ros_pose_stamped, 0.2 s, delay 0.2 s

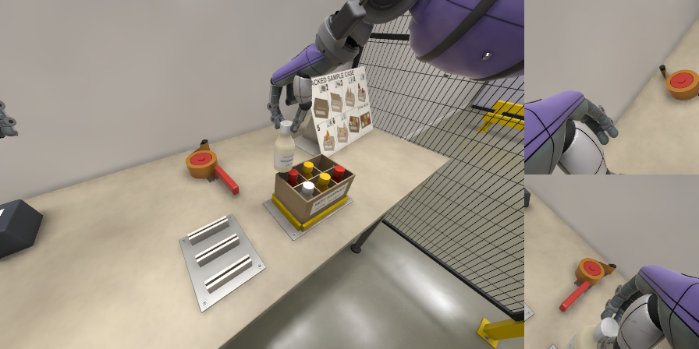R 513 -105 262, 0 1 -100, 77 63 0, 18, tips 15 29 124, 24 62 126, 7 62 125, -10 43 56. L 460 369 292, 0 0 -100, -100 -3 0, 47, tips 15 -16 124, 23 -78 126, 6 -77 126, -10 -40 66. Base. Head -7 41. Camera 182 -11 420, 75 -10 -66, -13 -99 0
right_pose: {position: {x: 0.5127, y: -0.1051, z: 0.2621}, orientation: {x: -0.429, y: -0.904, z: -0.003, w: 0.004}}
right_gripper: {position: 0.0183}
right_thumb: {thumb_x: 0.0151, thumb_y: 0.0291, thumb_z: 0.1242}
right_index: {index_x: 0.0240, index_y: 0.0623, index_z: 0.1256}
right_middle: {middle_x: 0.0067, middle_y: 0.0624, middle_z: 0.1252}
right_ring: {ring_x: -0.0101, ring_y: 0.0429, ring_z: 0.0555}
left_pose: {position: {x: 0.4600, y: 0.3693, z: 0.2917}, orientation: {x: 0.717, y: -0.697, z: 0.001, w: 0.000}}
left_gripper: {position: 0.0468}
left_thumb: {thumb_x: 0.0152, thumb_y: -0.0159, thumb_z: 0.1242}
left_index: {index_x: 0.0234, index_y: -0.0781, index_z: 0.1256}
left_middle: {middle_x: 0.0059, middle_y: -0.0774, middle_z: 0.1256}
left_ring: {ring_x: -0.0099, ring_y: -0.0401, ring_z: 0.0660}
base: {forward: 0.0000, left: 0.0000, turn_left: 0.000}
head: {pan: -0.129, tilt: 0.720}

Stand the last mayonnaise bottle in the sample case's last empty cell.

right_pose: {position: {x: 0.5472, y: -0.1966, z: 0.2624}, orientation: {x: -0.564, y: -0.825, z: -0.001, w: 0.000}}
right_gripper: {position: 0.0033}
right_thumb: {thumb_x: 0.0180, thumb_y: 0.0567, thumb_z: 0.1133}
right_index: {index_x: 0.0213, index_y: 0.0472, index_z: 0.1203}
right_middle: {middle_x: 0.0058, middle_y: 0.0493, middle_z: 0.1191}
right_ring: {ring_x: -0.0100, ring_y: 0.0426, ring_z: 0.0559}
left_pose: {position: {x: 0.4597, y: 0.3691, z: 0.2916}, orientation: {x: 0.717, y: -0.697, z: 0.001, w: 0.000}}
left_gripper: {position: 0.0465}
left_thumb: {thumb_x: 0.0152, thumb_y: -0.0161, thumb_z: 0.1242}
left_middle: {middle_x: 0.0055, middle_y: -0.0765, middle_z: 0.1255}
left_ring: {ring_x: -0.0100, ring_y: -0.0402, ring_z: 0.0658}
base: {forward: 0.0000, left: -0.0002, turn_left: 0.000}
